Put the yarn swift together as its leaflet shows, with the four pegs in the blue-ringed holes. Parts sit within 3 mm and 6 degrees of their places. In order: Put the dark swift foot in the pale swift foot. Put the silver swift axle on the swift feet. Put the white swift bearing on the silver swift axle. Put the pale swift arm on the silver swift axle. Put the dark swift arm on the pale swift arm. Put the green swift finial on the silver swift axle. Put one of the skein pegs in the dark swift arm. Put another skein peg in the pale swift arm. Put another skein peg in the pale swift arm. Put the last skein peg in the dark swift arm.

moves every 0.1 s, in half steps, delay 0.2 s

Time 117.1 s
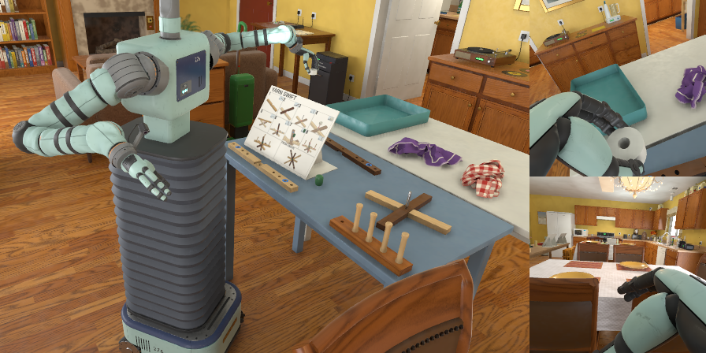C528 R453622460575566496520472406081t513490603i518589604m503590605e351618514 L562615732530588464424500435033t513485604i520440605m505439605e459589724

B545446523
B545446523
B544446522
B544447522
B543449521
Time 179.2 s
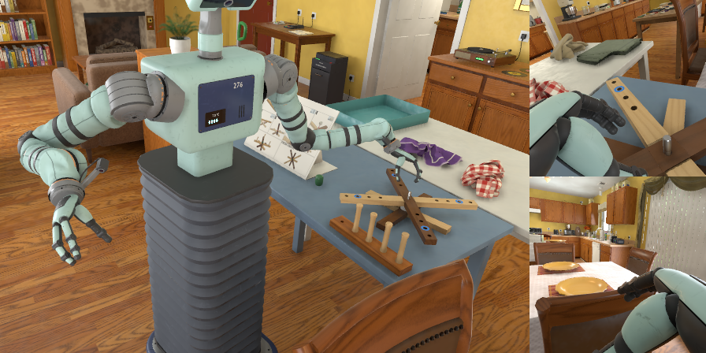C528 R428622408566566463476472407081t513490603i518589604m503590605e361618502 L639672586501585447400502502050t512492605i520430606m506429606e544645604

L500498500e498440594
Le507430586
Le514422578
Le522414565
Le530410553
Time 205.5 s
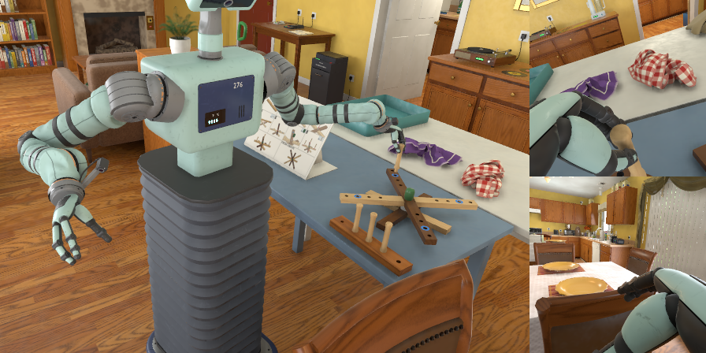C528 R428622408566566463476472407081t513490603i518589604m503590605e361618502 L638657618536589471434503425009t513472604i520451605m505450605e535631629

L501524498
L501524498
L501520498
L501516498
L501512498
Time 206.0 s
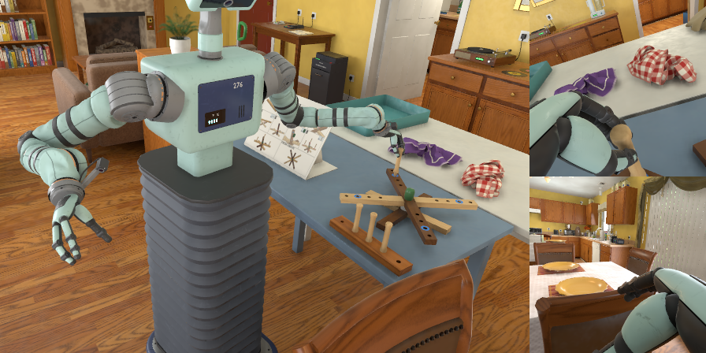C528 R428622408566566463476472407081t513490603i518589604m503590605e361618502 L638662618536589471434503425009t513472604i520451605m505450605e534632628

L500508500
L500504500
hold
hold
hold
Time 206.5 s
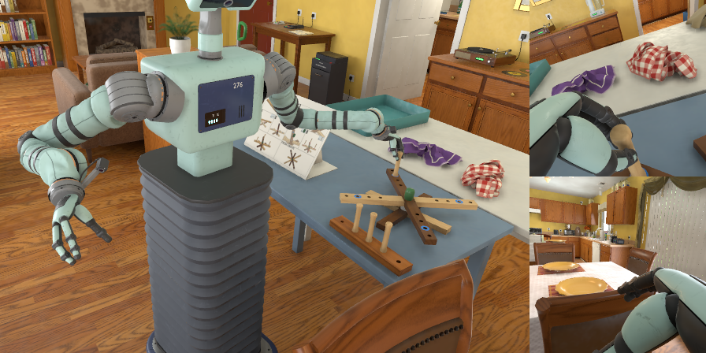C528 R428622408566566463476472407081t513490603i518589604m503590605e361618502 L639665618536589471434503425009t513472604i520451605m505450605e534633627

Lt501494498i499504499m500503499
Lt500499500i500501500m500501500
Lt500501500i500499500m500499500
Lt500501500i500498500m500498500
Lt500502500i500498500m500497500
Lt500503500i500497500m500497500
Lt500508500i500490500m500491500
Li500490500
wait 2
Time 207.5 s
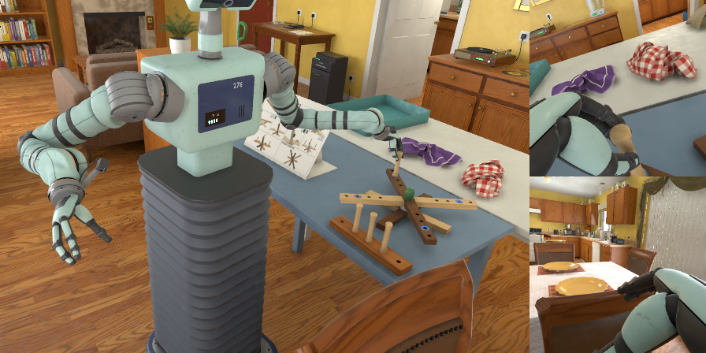C528 R428622408566566463476472407081t513490603i518589604m503590605e361618502 L638665618536589471434503425020t512478604i520446606m505445605e534633627

Lm501499500
hold
L498486499
L493466502
L492454506
L492450504e499480518
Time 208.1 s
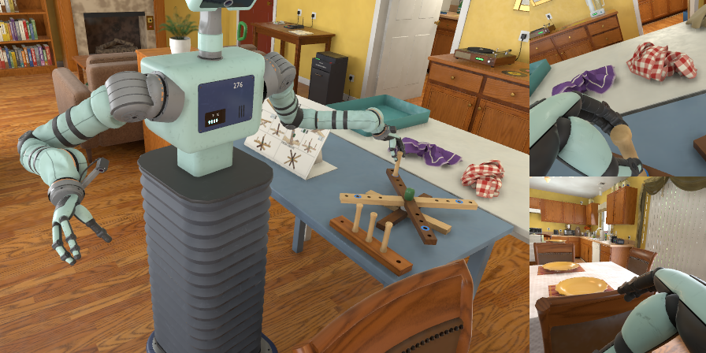C528 R428622408566566463476472407081t513490603i518589604m503590605e361618502 L638664618536589471434503425031t512483604i520438606m506439605e534633627

L493460502e499482516
L497482501
hold
hold
hold
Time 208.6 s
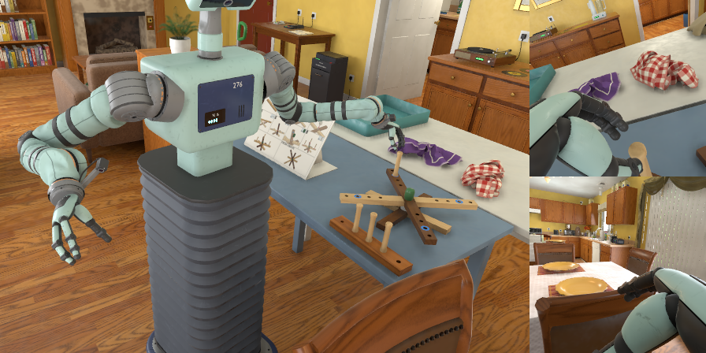C528 R428622408566566463476472407081t513490603i518589604m503590605e361618502 L636654620537589471434503425031t512483604i520438606m506439605e533629631

L499482477500508500500t500502500i500499499m500498500
L498468451500516500500
L497470428498524499500i500499500
L496478413498532499500
L493486408498536499500
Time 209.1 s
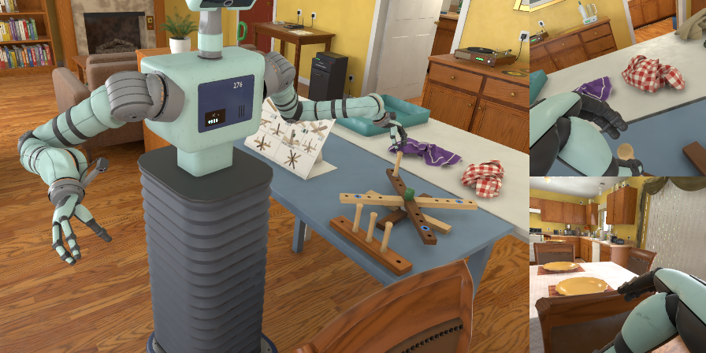C528 R428622408566566463476472407081t513490603i518589604m503590605e361618502 L636650613534588468428503431034t512484604i520438605m506437605e534628632

L488490409498536499500
L483494411497536501500
L478496414497536501500
L472498416496536501500
L467500418496536501500
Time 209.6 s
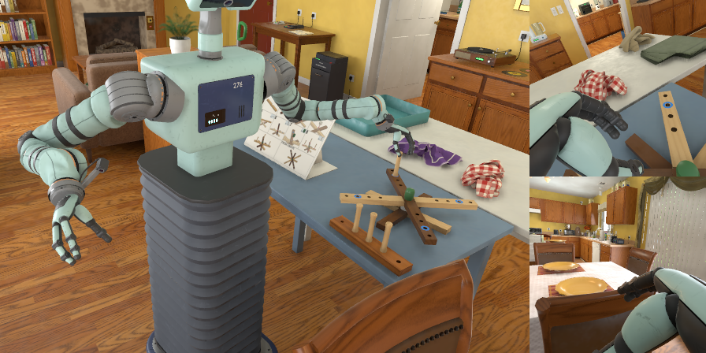C528 R428622408566566463476472407081t513490603i518589604m503590605e361618502 L632648588522588458409502458035t512484604i520437605m506437605e537627631

L463502422498536499500
L458504424497536501500
L451506428497536501500
L446508431497536501500
L441510434497536501500
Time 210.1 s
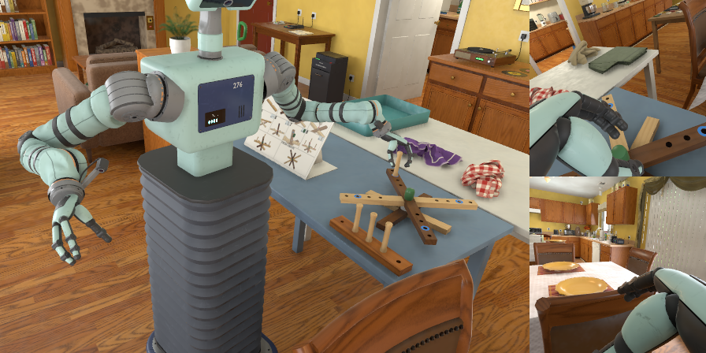C528 R428622408566566463476472407081t513490603i518589604m503590605e361618502 L621649566506587451401501490035t512484604i520437605m506437605e538627631

L436512436497536501500
L432516437497536503500
L427520440497534503500
L425526443497534501500
L429532447497532501500
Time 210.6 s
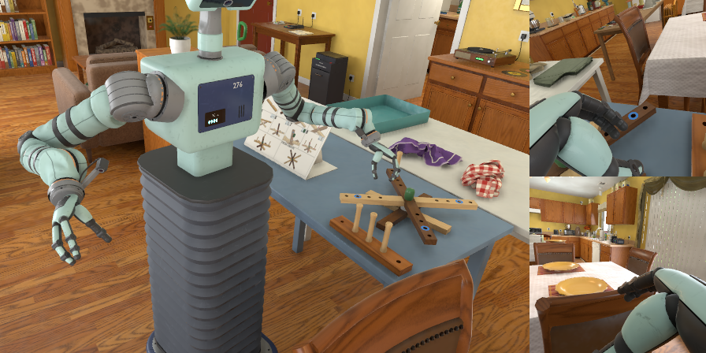C528 R428622408566566463476472407081t513490603i518589604m503590605e361618502 L603653549489587451403501523035t512484604i520437605m506437605e537627631

L444536458499522504500
L463536470499514502500
L482522484
L495506494
L501500498499502502500
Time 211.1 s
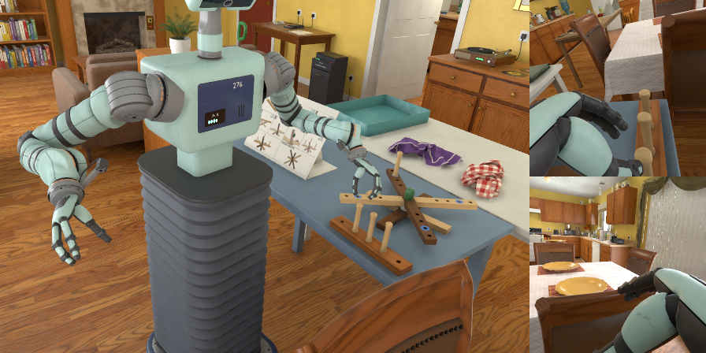C528 R428622408566566463476472407081t513490603i518589604m503590605e361618502 L587662538478586454410500543035t512484604i520437605m506437605e534631629

hold
L503498499500500500500
hold
L501502498
L499522496e486516490
L496544492
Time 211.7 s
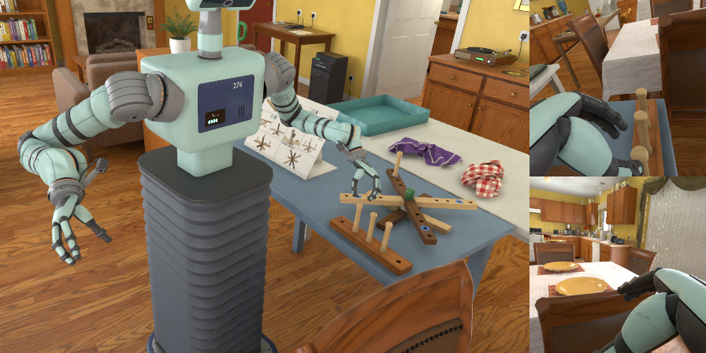C528 R428622408566566463476472407081t513490603i518589604m503590605e361618502 L587663538477586454410500544035t512484604i520437605m506437605e534631629

L495550488
L495546488
L496528492
hold
hold
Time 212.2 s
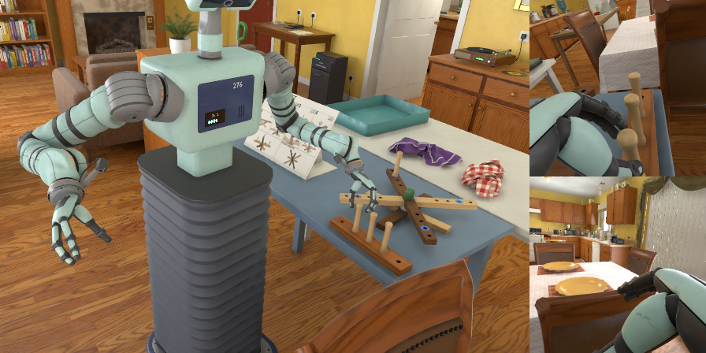C528 R428622408566566463476472407081t513490603i518589604m503590605e361618502 L586674535477586454410500544035t512484604i520437605m506437605e530637625

hold
hold
hold
L502498501
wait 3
Lt501495500i500506500m500506500
Lt501489500i500512500m500511500
Lt500488500i500513500m500512500
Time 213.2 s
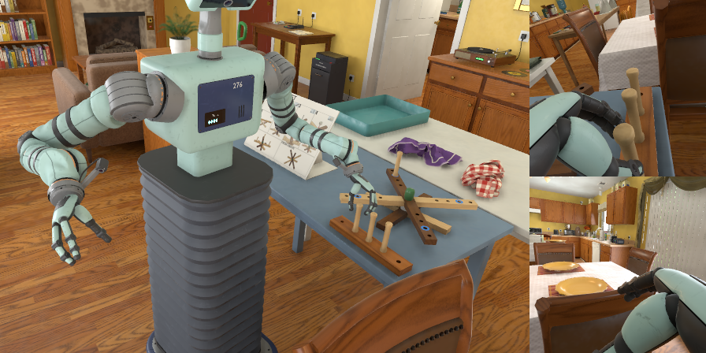C528 R428622408566566463476472407081t513490603i518589604m503590605e361618502 L585675535477586454410500544034t512484604i520437605m506437605e530637624

Lt500489500i500506500m500506500
Lt500497500i500505499m500506499
Lt500500499i499503499m500502499
Lt501496498i499506498m499503498
Lt501489496i498507498m499504498
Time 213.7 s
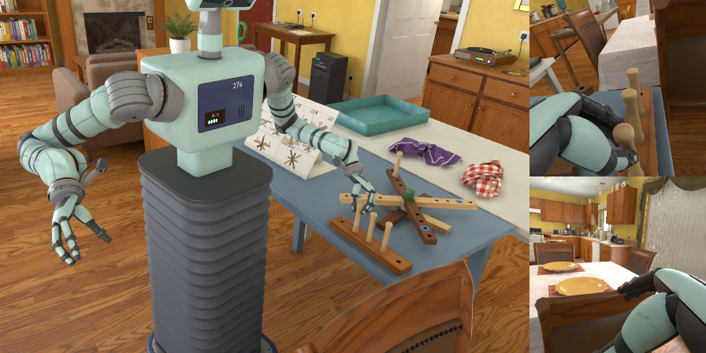C528 R428622408566566463476472407081t513490603i518589604m503590605e361618502 L585675535477586454410500544012t513474605i521449606m506449605e530637624

L503490499t502487496
L503476499i499507498m500504499
L502466501
L504460501i499508497m500505498
L517454505500494500500
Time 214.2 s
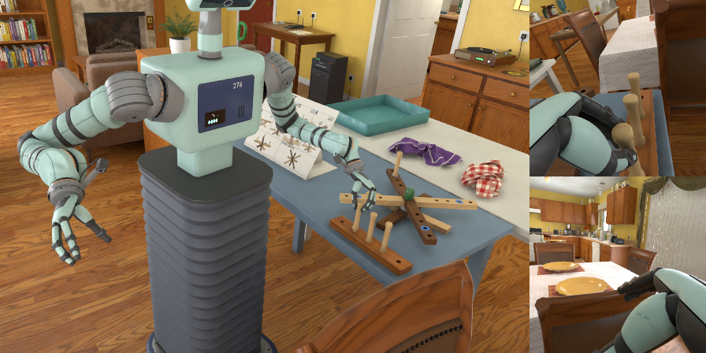C528 R428622408566566463476472407081t513490603i518589604m503590605e361618502 L586671535477586454410500544009t512472604i520450606m505450605e530636625

L540446514500486500500
L564446524501478498500
L580454531503472499500e529494494
L588464533503468499500
L592472535501466498500
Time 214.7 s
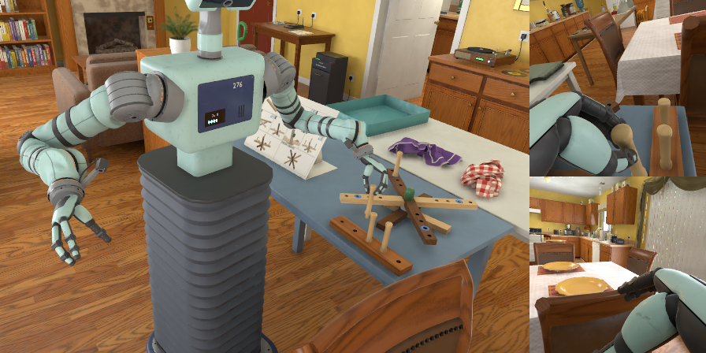C528 R428622408566566463476472407081t513490603i518589604m503590605e361618502 L596658540484586452405501532009t512473604i521451605m505451605e536632627

L593478537501466498500
L593482537503466499500
L596486536503466499500
L596488536503466499500
L596490536503464499500
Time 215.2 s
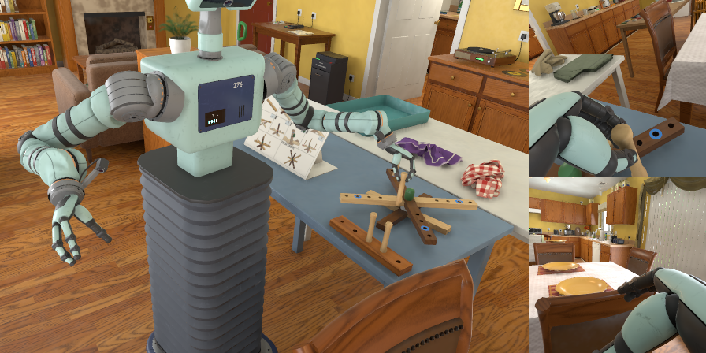C528 R428622408566566463476472407081t513490603i518589604m503590605e361618502 L623652550500587450400501501009t512473604i521451605m505451605e546631623

L596492536505464497500
L596494536505466497500
L593498537503466499500
L594502535503464499500
L596504536505464497500
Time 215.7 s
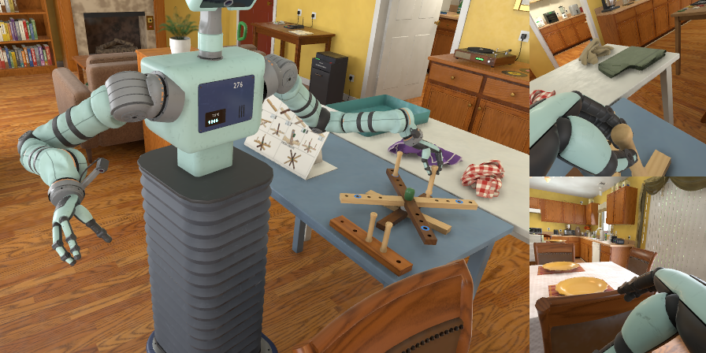C528 R428622408566566463476472407081t513490603i518589604m503590605e361618502 L650650560516587454405501469009t512473604i521451605m505451605e558630613

L594506535505466497500
L592512533503466499500
L581520529503470499500
L560526523504476499500
L535522515504486499500
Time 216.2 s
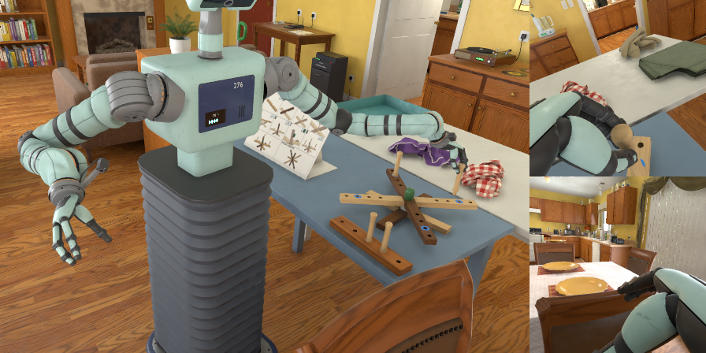C528 R429622408566566463476472407081t513490603i518589604m503590605e361618502 L676653570529588462419501441009t512473604i521451605m505451605e573625598

L513510506503494499500
hold
hold
hold
hold
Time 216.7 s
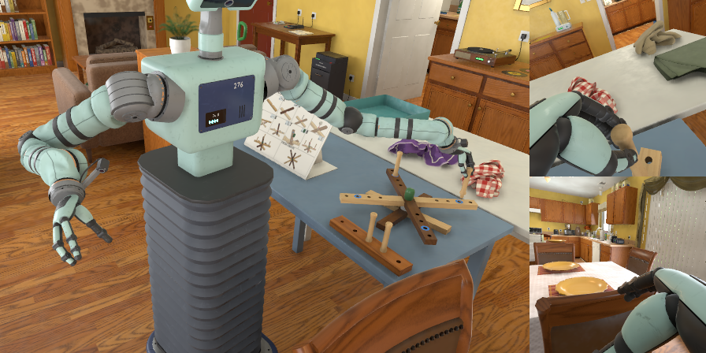C528 R429622408566566463476472407081t513490603i518589604m503590605e361618502 L683657573532589467425502434009t512473604i521451605m505451605e579620590

hold
L498498499
hold
L498496499
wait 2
L498506499
L496516501
hold
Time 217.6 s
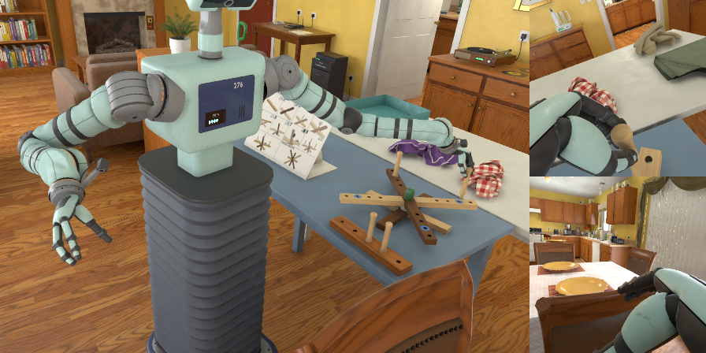C528 R429622408566566463476472407081t513490603i518589604m503590605e361618502 L683657573532589467425503434009t512473604i521451605m505451605e579621590

L498500499
Lm500504499
hold
hold
hold
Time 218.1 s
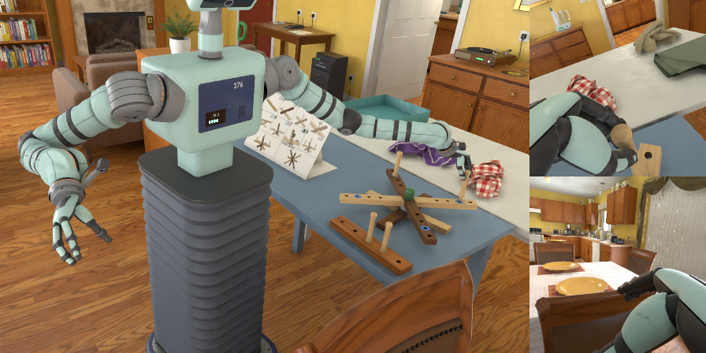C528 R429622408566566463476472407081t513490603i518589604m503590605e361618502 L683660573532589467425503434009t512473604i521451605m506451605e578621590

hold
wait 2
L499496502503500503500
L499496502505500506500
hold
hold
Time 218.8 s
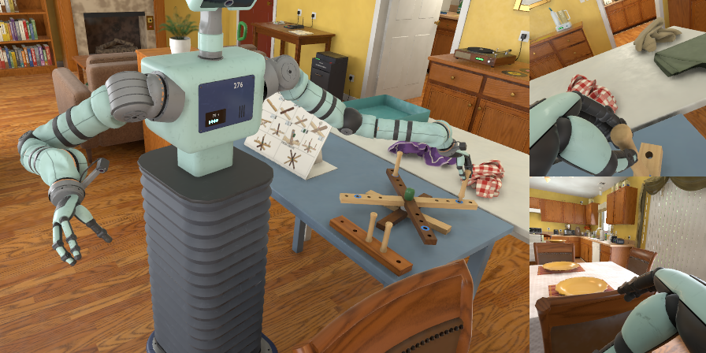C528 R429622408566566463476472407081t513490603i518589604m503590605e361618502 L683659573531590468425502434009t512473604i521451605m506451605e579621590

L500502500
L500510500
L500512500
L500512500
L498512499
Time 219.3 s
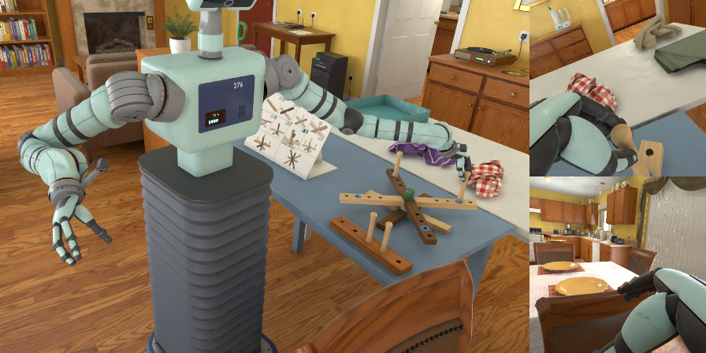C528 R429622408566566463476472407081t513490603i518589604m503590605e361618502 L683661573530590469425502434009t512473604i521451605m506451605e579620589

L498510499
L497506501
hold
L500498500
hold
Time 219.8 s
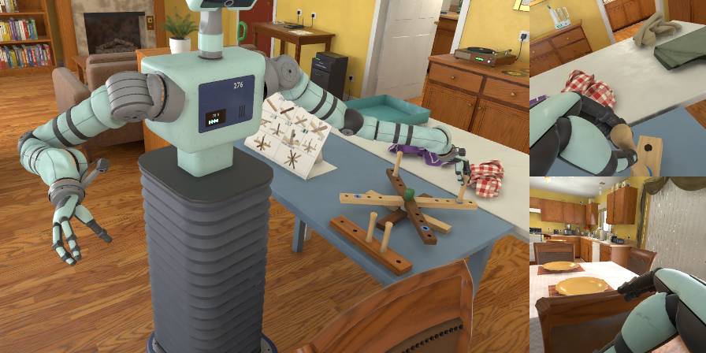C528 R429622408566566463476472407081t513490603i518589604m503590605e361618502 L683665573530590469425502434009t512473604i521451605m506451605e579621588

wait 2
Lt501494498i499504499m500502499
Lt500499500i500501500m500501500
Lt500501500i500499500m500499500
Lt500502500i500498500m500498500
Lt500502500i500498500m500497500
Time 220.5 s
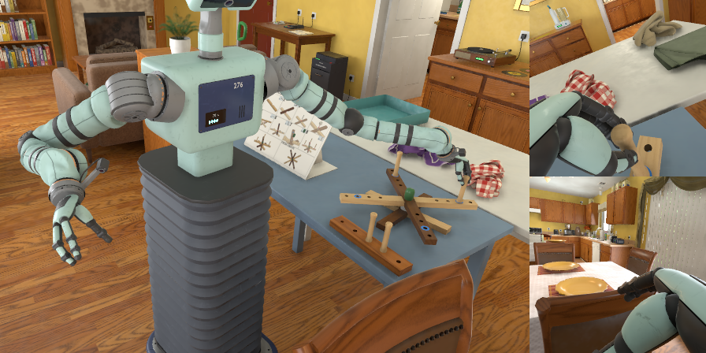C528 R429622408566566463476472407081t513490603i518589604m503590605e361618502 L683665573530590469425502434011t512474604i521450606m506450605e579621588

Lt500502500i500497500m500497500
Lt500508500i500490500m500490500
hold
Li499493500
hold
hold
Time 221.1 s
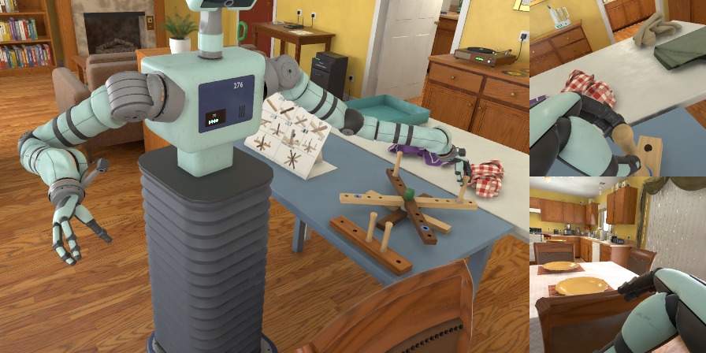C528 R429622408566566463476472407081t513490603i518589604m503590605e361618502 L683665573530590469425502434027t512481604i521441606m506441605e579621588

hold
L496486501
L492466504
L491452508
L491448508
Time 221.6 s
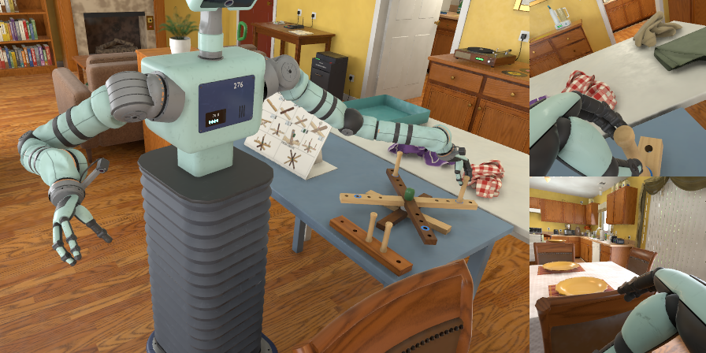C528 R429622408565566463476472407081t513490603i518589604m503590605e361618502 L682662574530590469425502434032t512483604i520439606m506439605e579621589

L494460506
L497480503
hold
hold
hold
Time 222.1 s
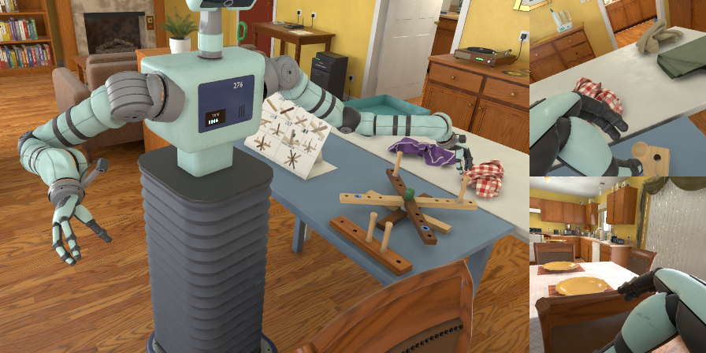C528 R428622408566566463476472407081t513490603i518589604m503590605e361618502 L681654575530590469425502434032t512483604i520439606m506439605e578621592

hold
L478482489500506500500t501501501i500498500m500498500
L457468478498514499500e475520534
L435468465498520499500e464528543
L417476458498524499500e455534545
L410486453496528501500
